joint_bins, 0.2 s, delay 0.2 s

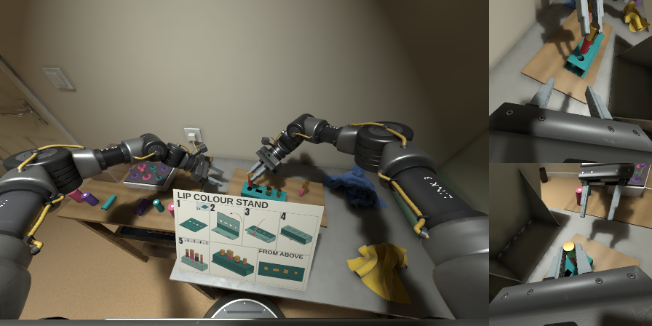R joints 83 15 -105 58 -49 55 -152, 564 -31 941, -40 72 -57, 88 48 0, 20. L joints 76 36 -96 84 -36 22 -126, 580 101 911, 2 -77 -64, -100 -3 0, 60. Torso joints 764. Base. Camera 131 0 1461, 70 0 -72, 0 -100 0

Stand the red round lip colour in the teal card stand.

127 128 128 126 128 130 129 32 128 128 128 128 128 128 128 138 128 128 128 128
